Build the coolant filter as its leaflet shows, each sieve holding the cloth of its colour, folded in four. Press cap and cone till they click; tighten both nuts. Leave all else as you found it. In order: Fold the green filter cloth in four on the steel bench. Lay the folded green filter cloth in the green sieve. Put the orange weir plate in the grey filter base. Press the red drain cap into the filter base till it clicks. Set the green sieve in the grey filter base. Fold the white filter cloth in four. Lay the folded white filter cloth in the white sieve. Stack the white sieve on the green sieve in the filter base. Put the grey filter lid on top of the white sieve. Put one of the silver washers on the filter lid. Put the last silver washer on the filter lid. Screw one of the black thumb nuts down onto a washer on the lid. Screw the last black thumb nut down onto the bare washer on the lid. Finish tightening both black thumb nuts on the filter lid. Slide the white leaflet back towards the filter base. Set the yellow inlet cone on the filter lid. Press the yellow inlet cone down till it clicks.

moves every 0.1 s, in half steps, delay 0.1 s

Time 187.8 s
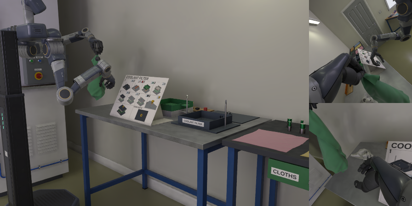C510 R410552738447570547566500575029t515525625i521569625m504569625r488569622l472571609e369559653 L391498787521594473442534574000t518454621i522448626m505458623r488453622l473451609e294481828

Le507522501
Le520552501
Le528566497
Re506502499 Le530566491
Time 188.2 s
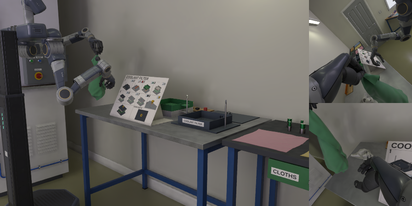C510 R410552738447570547566500575029t515525625i521569625m504569625r488569622l472571609e369558653 L391498787521594473442534574000t518454621i522448626m505458623r488453622l473451609e297489828

Le534564487
Le535560482
L497498497e539556478
Le543552473
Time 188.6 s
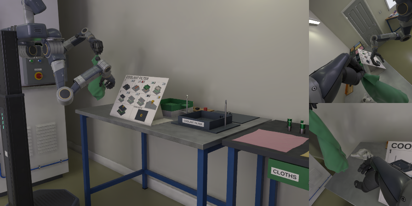C510 R410552738447570547566500575029t515525625i521569625m504569625r488569622l472571609e369559653 L391498787521594473442535574000t518454621i522448626m505458623r488453622l473451609e303500826

Le544548469
Le545546465
Le545540462
Le544534459
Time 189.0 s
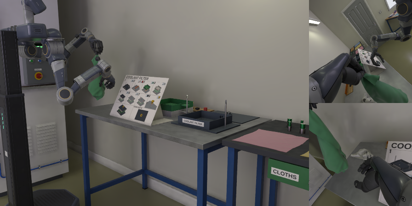C510 R410552738447570547566500575029t515525625i521569625m504569625r488569622l472571609e369559653 L391498787521594473442535574000t518454621i522448626m505457623r488453622l473451609e312511819

Le545530455
Le548524451
Le538516461
hold
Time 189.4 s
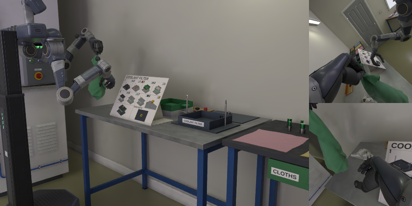C510 R410552738447570547566500575029t515525625i521569625m504569625r488569622l472571609e369559653 L391498787521594473442535573000t518454621i522448626m505457623r488453622l473451609e322518809

hold
hold
L498498499500484497500e486510507
L501498496500470497500e474518512
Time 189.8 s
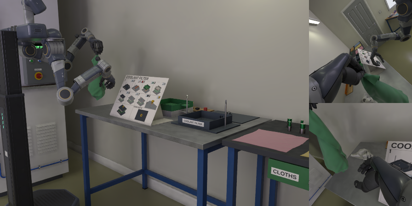C510 R410552738447570547566500575029t515525625i521569625m504569625r488569622l472571609e369559653 L391498787521594473442534574000t518454621i522448626m505457623r488453622l473451609e324519807

L501500496498466496500
L501498496498466496500
L501500496498466496500
L504500495498466496500
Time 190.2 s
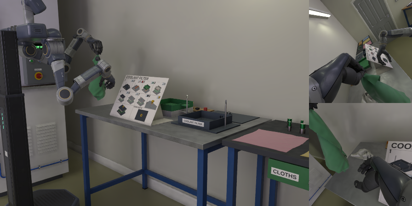C510 R410552738447570547566500575029t515525625i521569625m504569625r488569622l472571609e369559653 L392498786530593479425537555000t518454621i522448626m505457623r488453622l473451609e319525808

L504500495498466496500
L504500495498466496500
L504498495498466496500
L502498494498466496500
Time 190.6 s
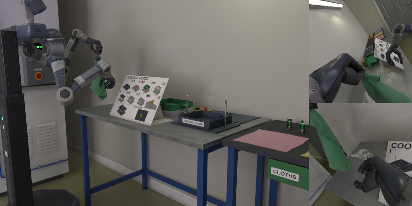C510 R410552738447570547566500575029t515525625i521569625m504569625r488569622l472571609e369559653 L394498786537592486415540536000t518454621i522448626m505457624r488453622l473451609e317528807

L502498494500466497500
L501500496500468497500
L500500497500480497500e497502500
hold
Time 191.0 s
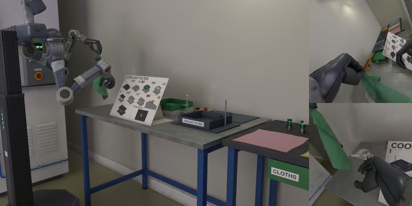C510 R410552738447570547566500575029t515525625i521569625m504569625r488569622l472571609e369559653 L396498785542591495410542511000t518454621i522448626m505457624r488453622l473451609e317531806

hold
L497498500
L497496500
L497464500
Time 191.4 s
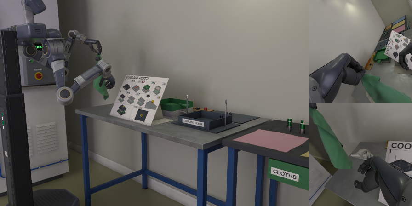C510 R410552738447570547566500575029t515525625i521569625m504569625r488569622l472571609e369559653 L396498785542591496410542510000t518454621i522448626m505457624r488453622l473451609e317530806

L496430499
L497504497
L498614499
L496554502
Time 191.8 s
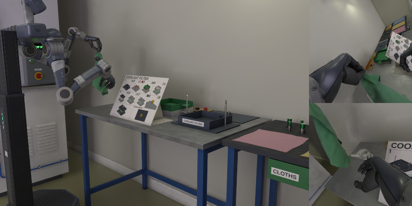C510 R411552737447570547566500575029t515525625i521569625m504569625r488569622l472571609e369559653 L396497785542591496410542510000t518454621i522448626m505457624r488453622l473451609e319526807

L494410501
L496450499
L497590497
L479562519
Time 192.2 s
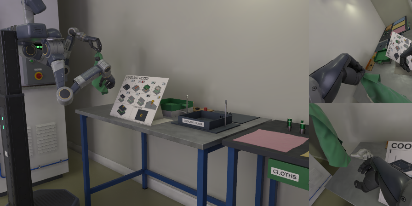C510 R411552738447570547566500575029t515525625i521569625m504569625r488569622l472571609e369559653 L396497786542591496410542510000t517454620i522448626m505458623r488453622l473451609e319527806

L458432538e501450537
L498432496e529442524
L556518435e533498476
L528520466499500502500
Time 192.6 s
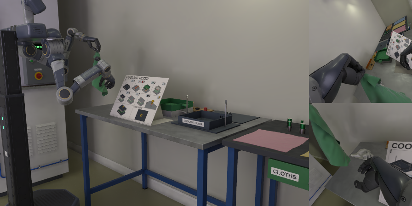C510 R410552738447571547566500575029t515525625i521569625m504569625r488569622l472571609e369559653 L395495786542590496410543510000t517454620i522448626m505458623r488453622l473451609e317528808

L453462544
L470478527
L540540452
L540546452
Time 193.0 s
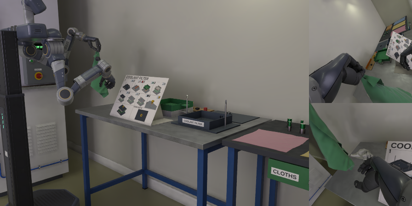C510 R410552738447571547566500575029t515525625i521569625m504569625r488569622l472571609e369559653 L395495786542591495410542510000t517454620i522448626m505458623r488453622l473451609e317527808

L491508505
L471490528
hold
L492498504
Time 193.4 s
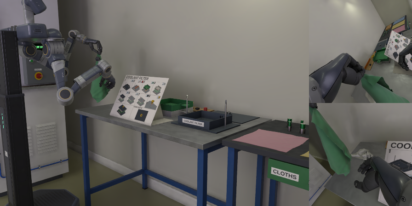C510 R411552737447570547566500575029t515525625i521569625m504569625r488569622l472571609e369559653 L396498785542591496410542510000t517454620i522448626m505458623r488453622l473451609e317530806

hold
hold
hold
hold
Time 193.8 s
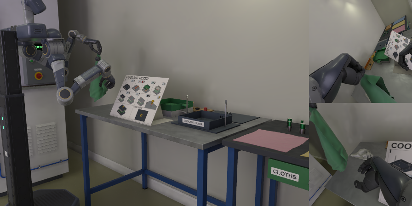C510 R411552738447570547566500575029t515525625i521569625m504569625r488569622l472571609e369559653 L396498785542591496410542510000t517454620i522448626m505458623r488453622l473451609e317530806

hold
hold
hold
hold
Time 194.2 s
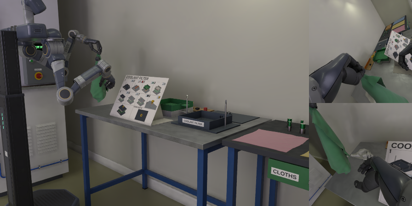C510 R410552738447570547566500575029t515525625i521569625m504569625r488569622l472571609e369559653 L396498785542591496410542510000t517454620i522448626m505458623r488453622l473451609e317530806

hold
hold
hold
hold
